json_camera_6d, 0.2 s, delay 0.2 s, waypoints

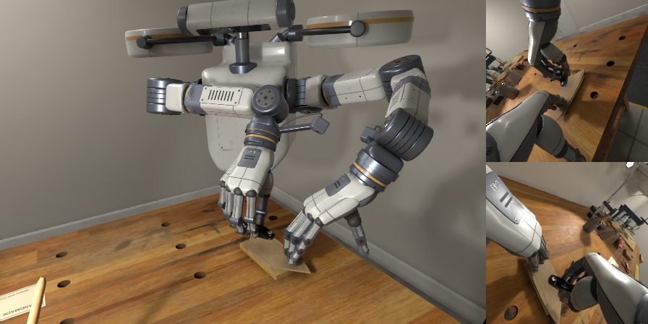R 23 113 635, 5 94 33, -50 31 -81, 16, tips 15 32 124, 21 63 125, 4 64 125, -12 59 122, -28 61 110. L 140 146 594, 7 95 31, 100 -5 -7, 96, tips 15 12 123, 21 -106 124, 4 -107 125, -13 -107 122, -28 -104 102. Camera 365, -6 -94 -32
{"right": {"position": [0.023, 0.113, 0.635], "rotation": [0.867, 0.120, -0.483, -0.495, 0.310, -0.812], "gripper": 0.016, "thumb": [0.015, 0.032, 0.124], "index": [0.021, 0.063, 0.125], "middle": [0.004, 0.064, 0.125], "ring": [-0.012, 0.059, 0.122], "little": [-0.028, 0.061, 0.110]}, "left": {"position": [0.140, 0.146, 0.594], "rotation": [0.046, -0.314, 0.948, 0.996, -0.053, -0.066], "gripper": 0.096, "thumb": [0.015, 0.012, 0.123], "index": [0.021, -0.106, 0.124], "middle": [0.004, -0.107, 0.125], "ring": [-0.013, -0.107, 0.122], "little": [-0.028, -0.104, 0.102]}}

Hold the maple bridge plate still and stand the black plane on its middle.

{"right": {"position": [0.034, 0.123, 0.634], "rotation": [0.868, 0.116, -0.484, -0.494, 0.308, -0.813], "gripper": 0.002, "thumb": [0.017, 0.047, 0.119], "index": [0.021, 0.054, 0.122], "middle": [0.004, 0.059, 0.123], "ring": [-0.012, 0.058, 0.122], "little": [-0.028, 0.060, 0.110]}, "left": {"position": [0.143, 0.150, 0.594], "rotation": [0.027, -0.317, 0.948, 0.996, -0.073, -0.053], "gripper": 0.096, "thumb": [0.015, 0.011, 0.124], "index": [0.021, -0.105, 0.124], "middle": [0.003, -0.102, 0.126], "ring": [-0.012, -0.107, 0.122], "little": [-0.029, -0.104, 0.102]}}
